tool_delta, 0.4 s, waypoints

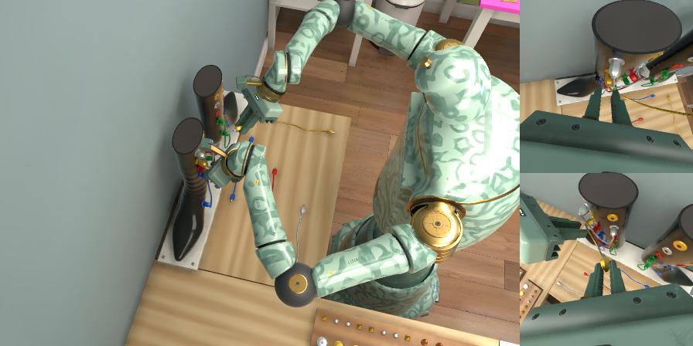R -28 1111 746, -51 82 -26, -45 0 89, 12. L -106 1158 645, -47 81 34, 58 0 81, 18. Base. Camera 1459, 1 88 48, 100 -2 0

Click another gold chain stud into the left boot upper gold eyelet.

R500500500500500500488 L499500500500500500489
